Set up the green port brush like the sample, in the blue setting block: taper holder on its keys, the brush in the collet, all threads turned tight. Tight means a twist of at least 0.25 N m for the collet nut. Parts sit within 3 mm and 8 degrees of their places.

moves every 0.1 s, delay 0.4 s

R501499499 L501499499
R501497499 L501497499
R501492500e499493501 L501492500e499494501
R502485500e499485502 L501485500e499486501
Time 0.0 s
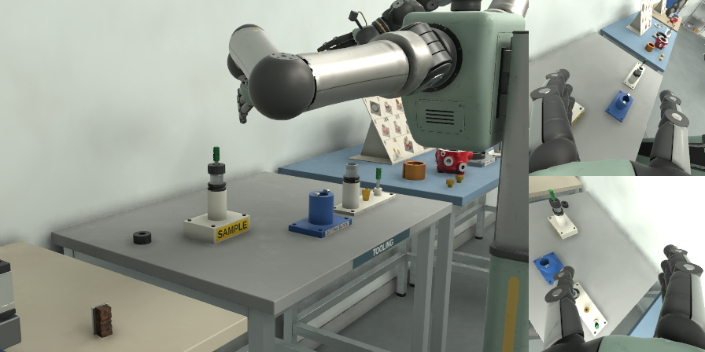C513 R553529717421561499473467590126t500425645i523574647m500574647r477574647e680455698 L510546626522545586597477487126t500576645i523426647m500426647r477426647e515524491

R502479499e499479501 L501479499e499480501
R501475499e500477499 L502474499e499478501
R501473499e500478498 L502473499e499479501
R501476500e500479500 L501477499e499481501
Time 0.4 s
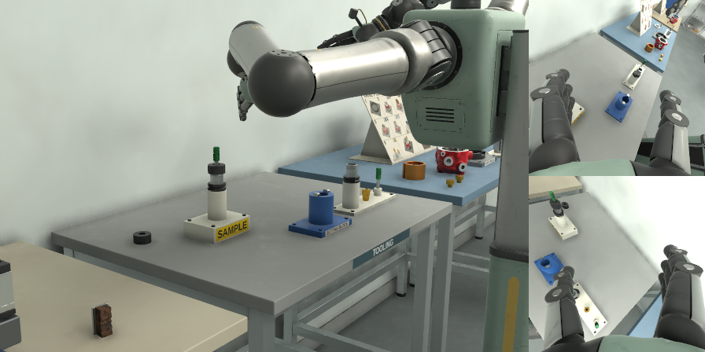C513 R553526717421561499473467590126t500425645i523574647m500574647r477574647e680454698 L510544626522545586597477487126t500576645i523426647m500426647r477426647e515523491

R501479500e499480501 L501480500e499481501
R501481499e499481501 L501481500e499481501
R501481499e499481501 L501480500e499482501
R502481499e499481501 L501480499e500482501
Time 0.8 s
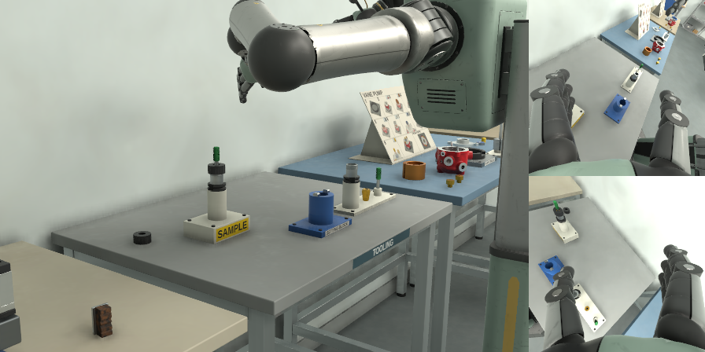C513 R553514716421561499473467590126t500425645i523574647m500574647r477574647e680442697 L510532626522545586597477487126t500576645i523426647m500426647r477426647e515511491

R502480499e499480501 L501480499e500481500
R501479500e499480501 L502479499e499480501
R501480500e498481501 L502481499e499482501
R501483499e498481503 L501484500e500482501
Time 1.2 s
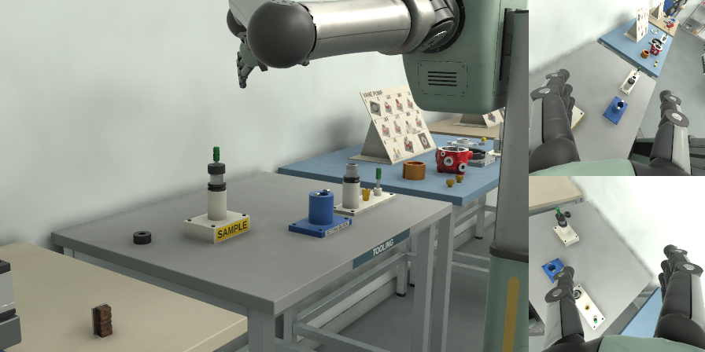C513 R553506716421562499473467590126t500425645i523574647m500574647r477574647e680434697 L510523626522545586597477487126t500576645i523426647m500426647r477426647e514503491

R501489499e497484505 L501489500e500484500
hold
hold
hold
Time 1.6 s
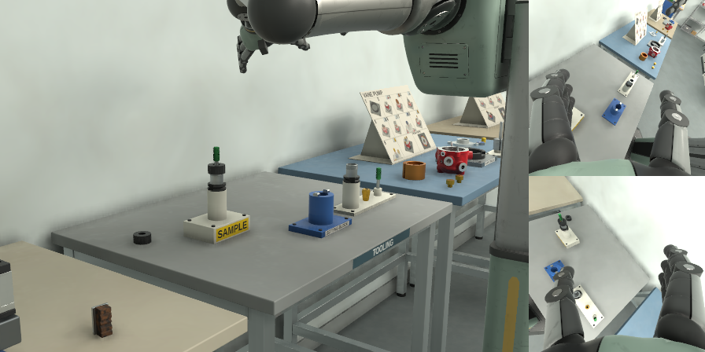C513 R553498716421561499473467590126t500425645i523574647m500574647r477574647e680425697 L510515626522546586597477487126t500576645i523426647m500426647r477426647e515494491

hold
hold
L501499499 B500501498
B497504490
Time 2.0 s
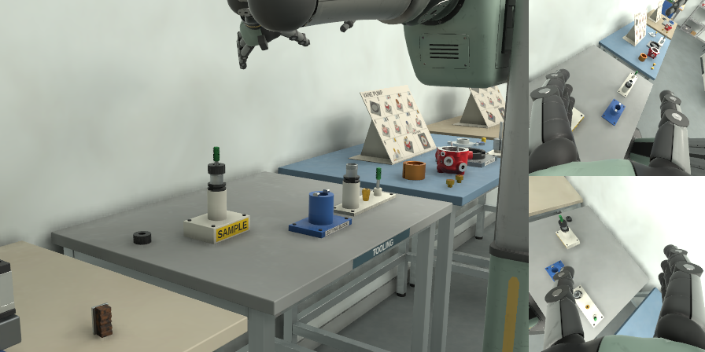C513 R553497717421561499473467590126t500425645i523574647m500574647r477574647e679423698 L510514626522545586597477487126t500576645i523426647m500426647r477426647e515492491

B493510476
B490516460
B487521447
B485525439
B484527433
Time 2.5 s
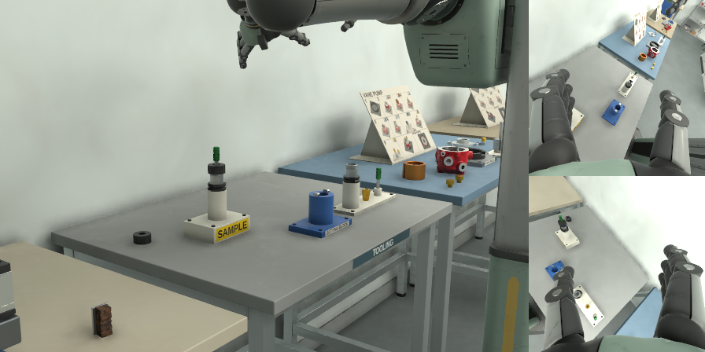C513 R556497717421562501475467591126t500425645i523574647m500574647r477574647e683423693 L511515628524546586596477485126t500576645i523426647m500426647r477426647e511492492

B484528431
B484528431
B485526437
B486522444
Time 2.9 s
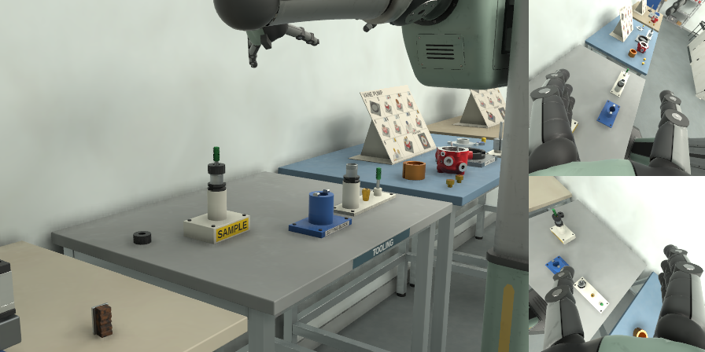C513 R578497714422561514491467594126t500425645i523574647m500574647r477574647e700423668 L518514634538546581592477469126t500576645i523426647m500426647r477426647e494492501

B489517457
B493512470
B497506485
hold
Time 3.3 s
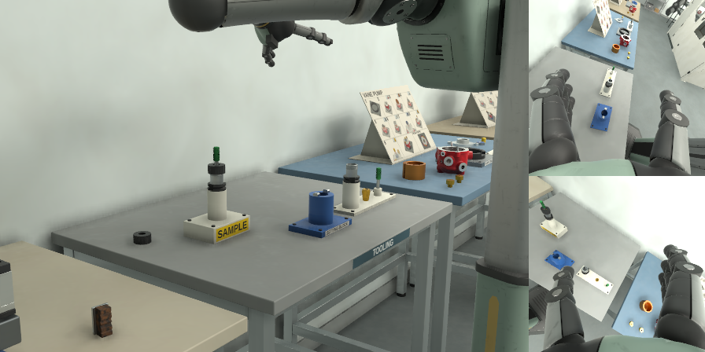C513 R601497707427561529510467594126t500425645i523574647m500574647r477574647e712423639 L527514640554545571584477451126t500576645i523426647m500426647r477426647e478492515

R502501502
hold
hold
hold
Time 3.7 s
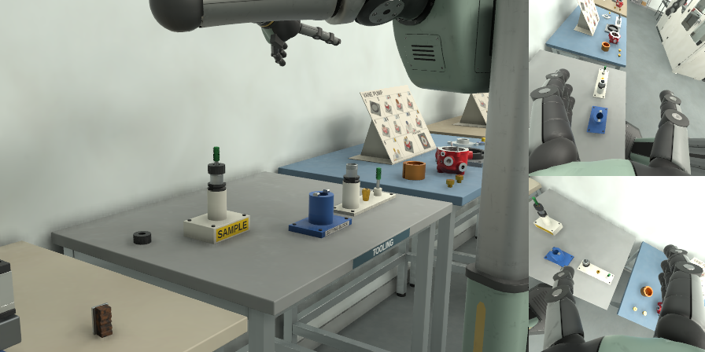C513 R610496703429561535517467593126t500425645i523574647m500574647r477574647e714423630 L531514642559545567580477445126t500576645i523426647m500426647r477426647e473492520

hold
hold
hold
hold
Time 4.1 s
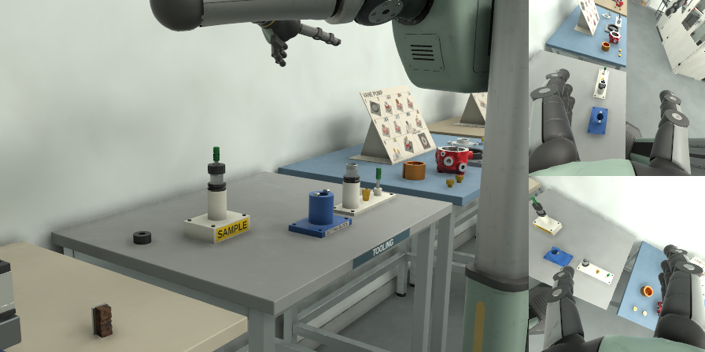C513 R610497704429561535517467593126t500425645i523574647m500574647r477574647e714423630 L531514643559546567580477445126t500576645i523426647m500426647r477426647e473492520

hold
Ri500503499r500503499
Ri500512495r500512495
Ri500518491r500518491
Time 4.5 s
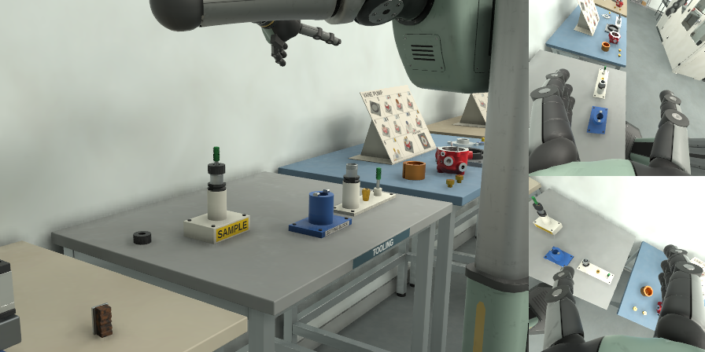C513 R610497703429561535517467593126t500425645i523574647m500574647r477574647e714423630 L531514642559545567580477445126t500576645i523426647m500426647r477426647e473492520

Ri500518490r500518490
Ri500518487r500518487
Ri500513490r500513490
hold
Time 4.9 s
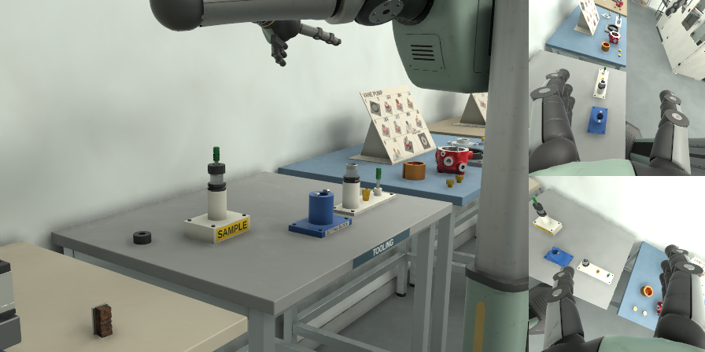C513 R610497703429561535517467593126t500425645i523580644m500574647r477580644e714423630 L531514642559545567580477445126t500576645i523426647m500426647r477426647e473492520

Ri500504496r500504496
Rt500501500i500502498r500502498
R501499499489509506500t500504500m500496500e511513506
R501499499474522513500t500508500m500493500
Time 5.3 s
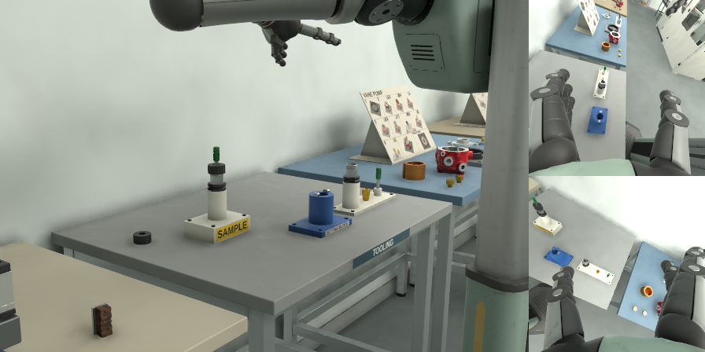C513 R610497703429561535517467593126t500424645i523599632m500574647r477599632e714423630 L531514643559545567580477445126t500576645i523426647m500426647r477426647e473492520

R501499499467529517500t500510500m500490500
R501500499465531518500t500511500m500490500
R501499498465531518500t500509500m500489500
R501499498465531518500t500508500m500489500
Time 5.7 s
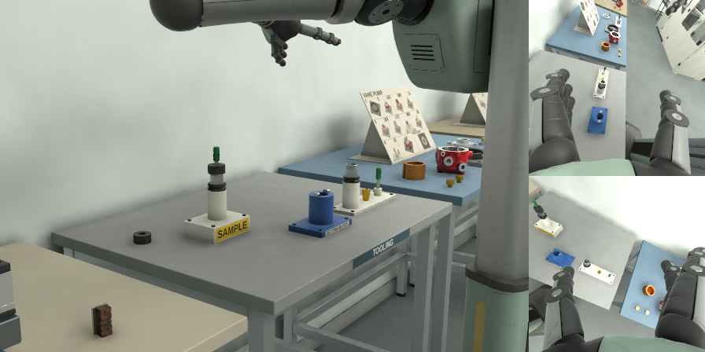C513 R610497703429561535523474594126t500426645i523600632m500573647r477600632e716426631 L531514642559545567580477445126t500576645i523426647m500426647r477426647e473492520

R500499499465530518500t500506499m500489499
R500499499464531519500t500506499m500489499
R501500499464531518500t500506500m500489500
R501500499465530518500t500507500m500489500
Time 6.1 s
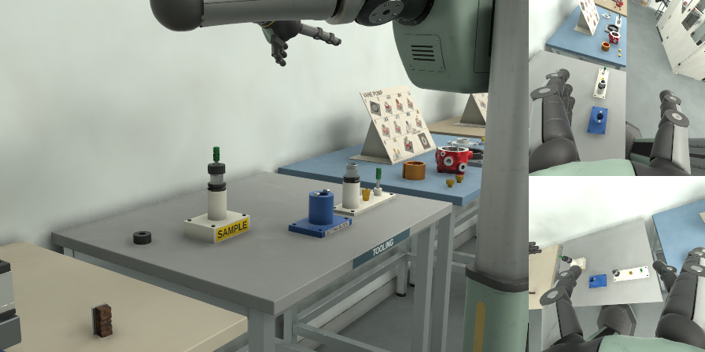C513 R610497703429562535566538565102t500439646i523600632m500558647r477600632e720431633 L531514643559545567580477445126t500576645i523426647m500426647r477426647e473492520

R501499499465531518500t500508500m500489500e503505504
R501499499465531518500t500509500m500488500
R500499498464531519500t500509500m500495500
R501499498464531519500t500509500m500495500
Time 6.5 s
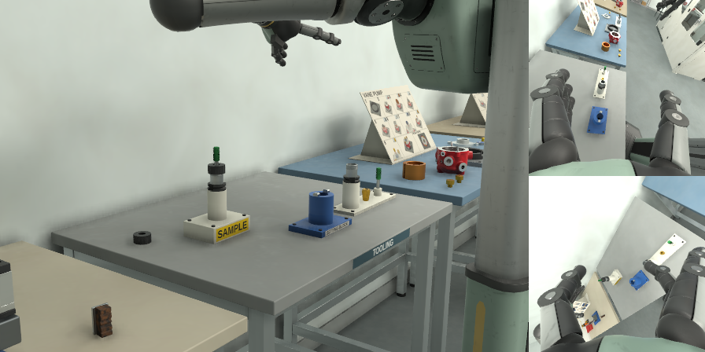C513 R610497703429562535566575499083t500445645i523600632m500545646r477600632e723435635 L531514643559545567580477445126t500576645i523426647m500426647r477426647e473492520

R501499499465531518500t500509500e501504503
R501499499465530518500t500509500
R501499499464530518500t500502500
R501499499464531518500t500508499i500501499m500485497r500501499
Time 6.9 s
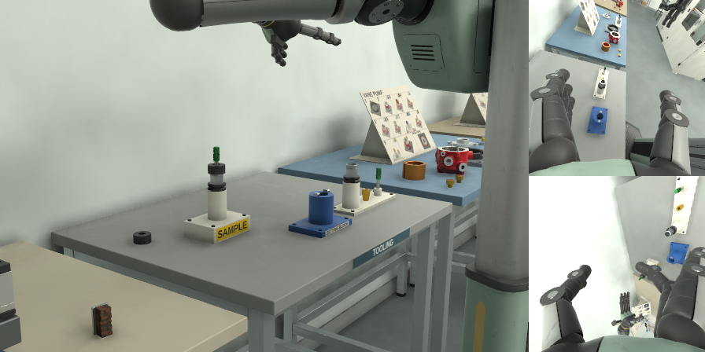C513 R610497703429561535528570434063t500454645i523600632m500535646r477600632e725438636 L531514642559545567580477445126t500576645i523426647m500426647r477426647e473492520

R501500499465531518500t500502499i500503497m500499500r500503497e502505505
R501500498464531518500t500505500
R501499498464531518500
R500499499465531518500i500504496r500504496
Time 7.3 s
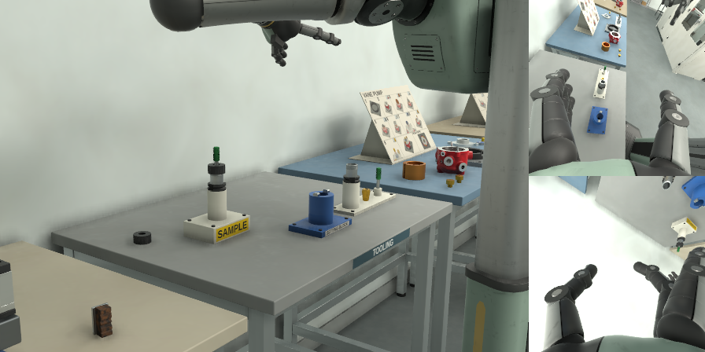C513 R610497703429562534475524406053t500461645i523600632m500532646r477600632e726441638 L531514643559545567580477445126t500576645i523426647m500426647r477426647e473492520

R500499499465531518500t500501500i500503497m500502500r500503497
R501499499464531519500e502507503
R501499499465531519500
R501499498465531518500i500503498r500503498
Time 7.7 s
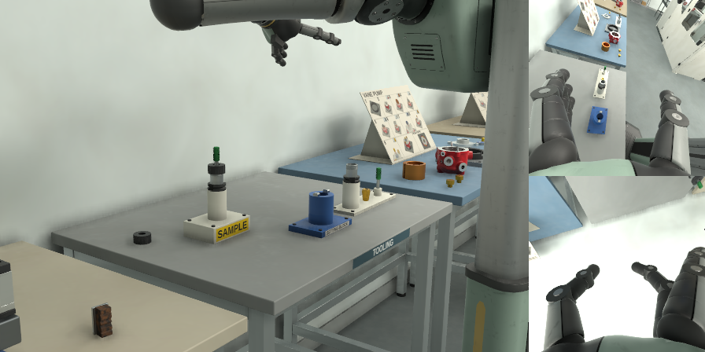C513 R610497703430562535436465432047t500466645i523600632m500531646r477600632e727444640 L531514643559545567580477445126t500576645i523426647m500426647r477426647e473492520

R501499498464531518500
R501499499465530519500i500504496r500504496
R501500499475522513500i500502498r500502498e501504503
R501500499490509505500
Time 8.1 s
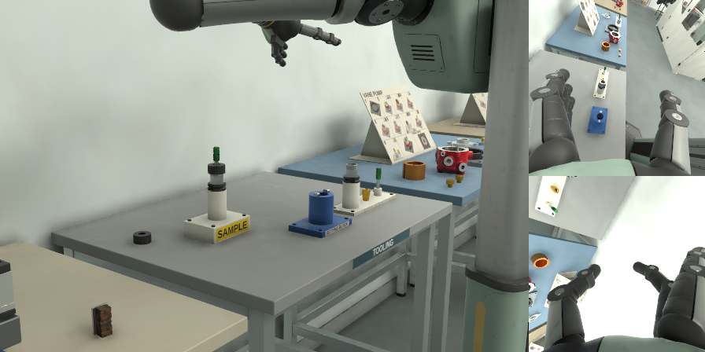C513 R610497703429562535433426496048t500466645i523599632m500532646r477599632e728448641 L531514643559545567580477445126t500576645i523426647m500426647r477426647e473492520

hold
R500499498
hold
R500499499500500501500
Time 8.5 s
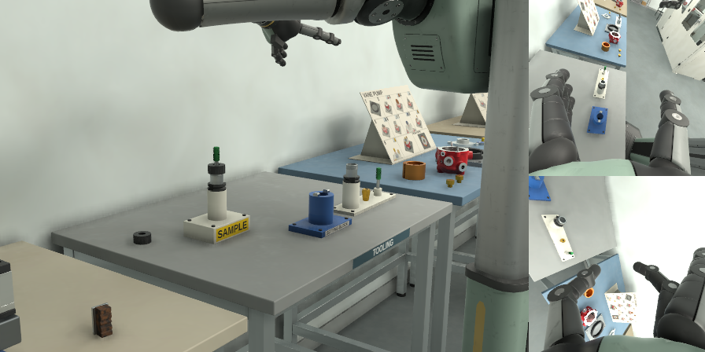C513 R610497704429562535459424550048t500466645i523602629m500532646r477602629e729450642 L531514643559546567580477445126t500576645i523426647m500426647r477426647e473492520

R500501501499500502500
R498504503498501504500
R496507505497503507500e502510507
R494510507496504509500e502514509
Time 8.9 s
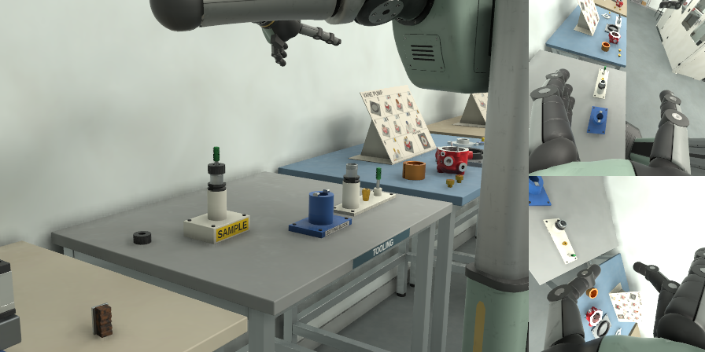C513 R610497703429562535459424551048t500466645i523603629m500532646r477603629e729450642 L531514643559545567580477445126t500576645i523426647m500426647r477426647e473492520

R493513508495505511500e503521511
R491517509493506514500e503527513
R489520510491508515500e503530515
R488525510489510516500e501535517
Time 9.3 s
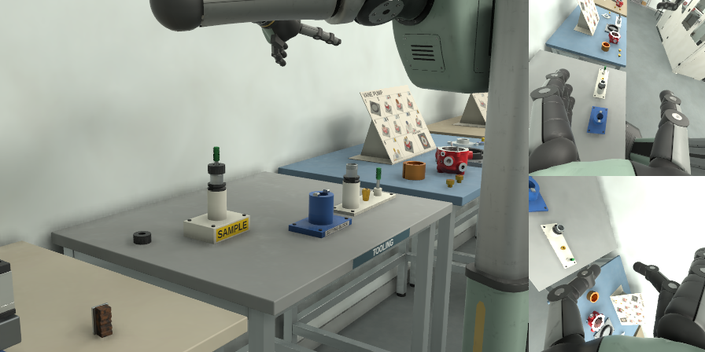C513 R608499706426557535467423555048t500466645i523603629m500532646r477603629e730455645 L531514643559545567580477445126t500576645i523426647m500426647r477426647e473492520

R487529509488511517500e498541518
R485532508487512518500e496544518
R484536506486513518500e494544518
R483539504485515516500e491547518
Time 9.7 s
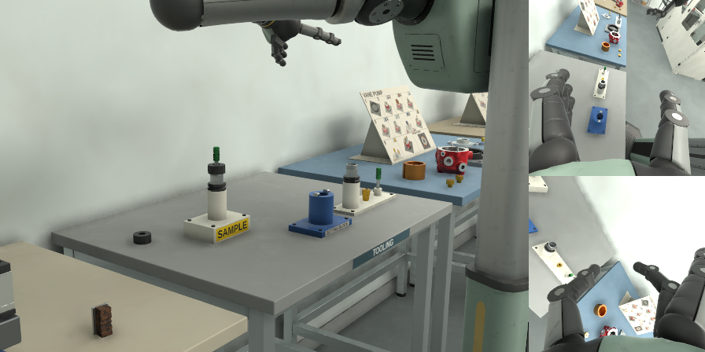C513 R603507710419546536489427567048t500466645i523603629m500532646r477603629e730468652 L531514643559545567580477445126t500576645i523426647m500426647r477426647e473492520

R483542502484516515500e486549517
R482545499483516514500e481548517
R481546496483517512500e477547517
R480546493484517509500e473545517
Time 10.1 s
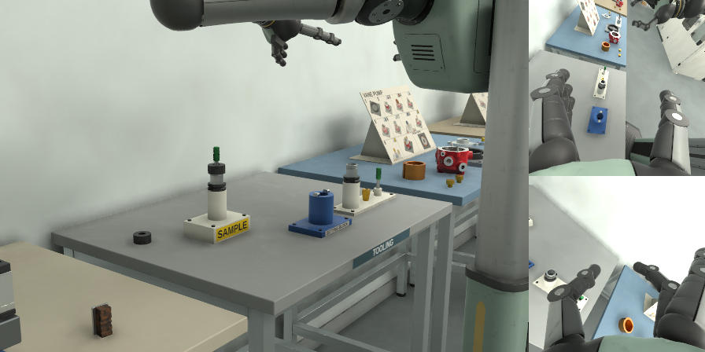C513 R596523714416533544520444580048t500466645i523603629m500532646r477603629e727487659 L531514643559546567580477445126t500576645i523426647m500426647r477426647e473492520

R481546490485517506500e469543516
R481545485485516504500e466539516
R482544479485514502500e464533515
R483544474486513499500e462529515
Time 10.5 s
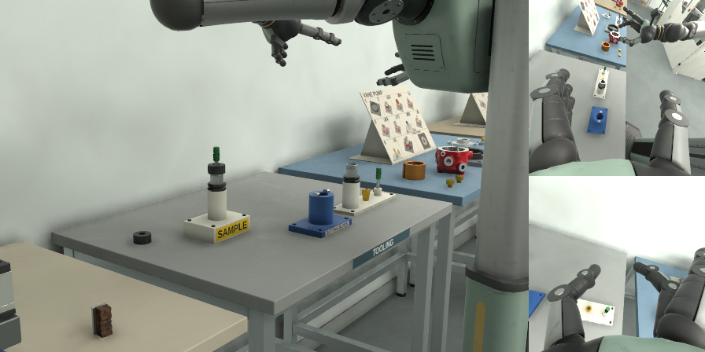C513 R588543714423531556549473583048t500466645i523603629m500532646r477603629e718507666 L531514643559546567580477445126t500576645i523426647m500426647r477426647e473492520

R485541470487511497500e462525513
R488537469488509496500e464520511
R491533469490507496500e466516510
R494529471491506495500e469513508
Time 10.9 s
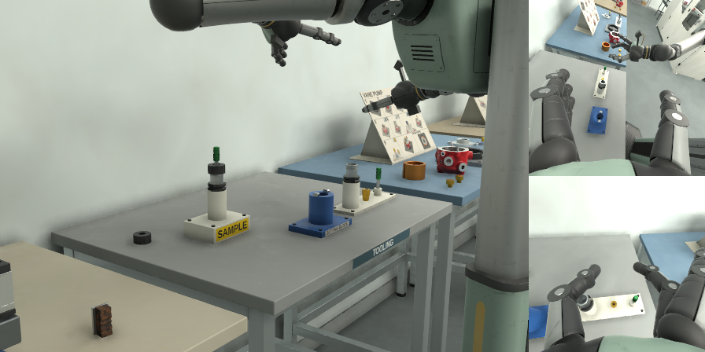C513 R580564706436542564568493573048t500466645i523603629m500532646r477603629e702522672 L531514643559545567580477445126t500576645i523426647m500426647r477426647e473492519

R496524473492505495500e473511506
R498518477494504496500e478508505
R500515481496503496500e483506503
R501510486497502497500e488504501
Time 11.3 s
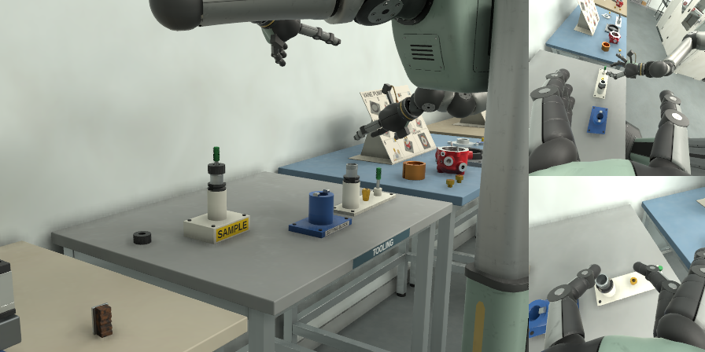C513 R575580693447556564577500564048t500466645i523603629m500532646r477603629e688530676 L531515642559545567580477445126t500576645i523426647m500426647r477426647e473492519

R501505491
hold
hold
hold
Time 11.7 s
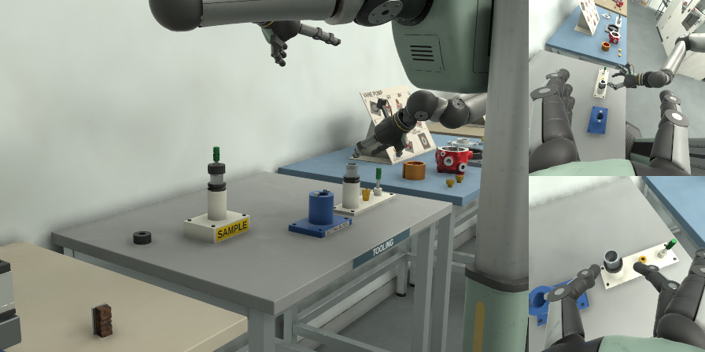C513 R575588684454564561580500560048t500466645i523603629m500532646r477603629e679532678 L531514642559545567580477445126t500576645i523426647m500426647r477426647e473492519

hold
hold
R502499497
R503499497
R502499498500500500500
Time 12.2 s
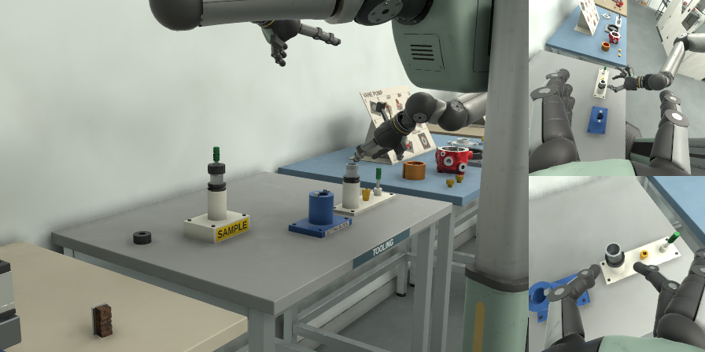C513 R575589683455565561581500559048t500466645i523603629m500532646r477603629e678532678 L531514642559545567580477445126t500576645i523426647m500426647r477426647e473492519

hold
hold
R494505505t500501500m500499500
R488512511t500505500m500496500
R487516512m500495500
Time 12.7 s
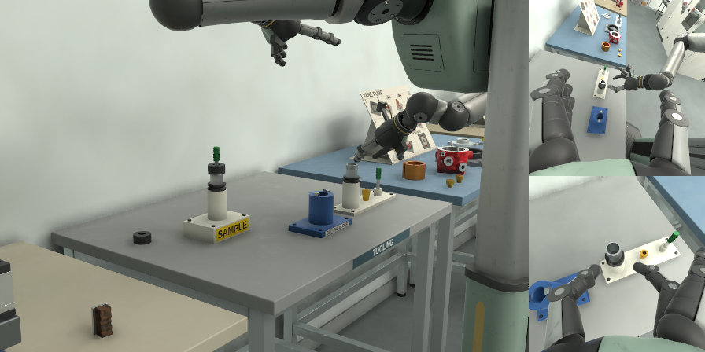C513 R575589683455565561581500559048t500466645i523603629m500532646r477603629e678532678 L531514642559545567580477445126t500576645i523426647m500426647r477426647e473492519

R488515513t500501500m500499500
R490515513t500506499i500498502m500492499r500498502
R493513512t500502500i500500501m500499500r500500501e500516487
R497507507t500504499m500495499e501512489
